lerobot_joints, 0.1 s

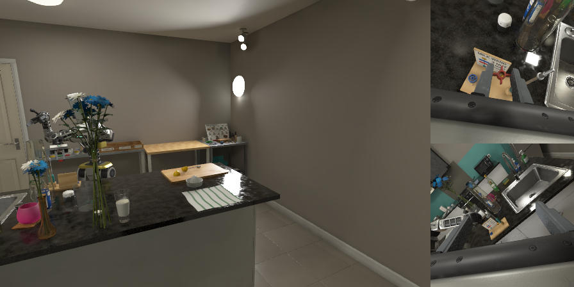R joints 117 118 -44 135 -51 69 36, 242 -312 453, 88 40 -25, 28 -86 -42, 110. L joints 117 16 -114 103 -108 100 127, 502 137 208, 54 55 -64, 71 -70 0, 30. Torso joints 466. Base. Camera 1918 1492 608, -97 -15 -18, -15 99 -1
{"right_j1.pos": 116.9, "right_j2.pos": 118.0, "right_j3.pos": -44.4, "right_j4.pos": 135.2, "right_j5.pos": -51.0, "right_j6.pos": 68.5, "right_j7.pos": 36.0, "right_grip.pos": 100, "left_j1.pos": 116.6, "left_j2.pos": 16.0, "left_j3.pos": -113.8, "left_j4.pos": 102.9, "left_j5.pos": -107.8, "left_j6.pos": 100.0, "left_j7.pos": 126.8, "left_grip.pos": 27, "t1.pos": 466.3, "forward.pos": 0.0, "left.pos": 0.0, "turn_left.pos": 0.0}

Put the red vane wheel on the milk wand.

{"right_j1.pos": 116.9, "right_j2.pos": 118.1, "right_j3.pos": -44.6, "right_j4.pos": 135.2, "right_j5.pos": -51.0, "right_j6.pos": 68.5, "right_j7.pos": 35.9, "right_grip.pos": 100, "left_j1.pos": 119.4, "left_j2.pos": 17.4, "left_j3.pos": -111.5, "left_j4.pos": 105.0, "left_j5.pos": -109.0, "left_j6.pos": 96.7, "left_j7.pos": 119.5, "left_grip.pos": 23, "t1.pos": 467.2, "forward.pos": -0.1, "left.pos": 0.0, "turn_left.pos": 0.0}
